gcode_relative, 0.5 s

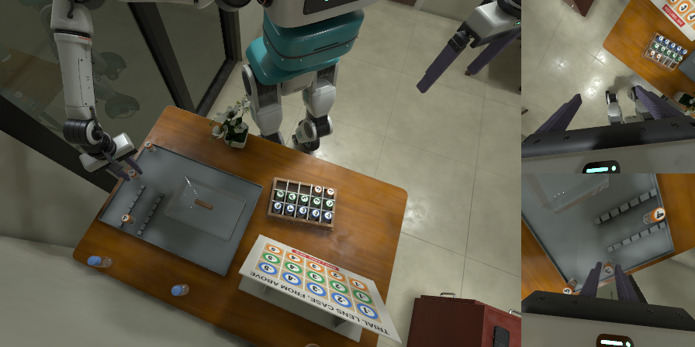R 205 -674 51, 0 0 -100, 21 -98 0, 32. L 420 133 379, 0 0 -100, 0 -100 0, 128. Base. Camera 652 -419 852, -34 15 -93, 38 93 1

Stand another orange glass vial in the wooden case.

T1 G91 G1 X-0.3 Y-0.2 Z0.0 A0.0 B0.0 C0.0 S9.6
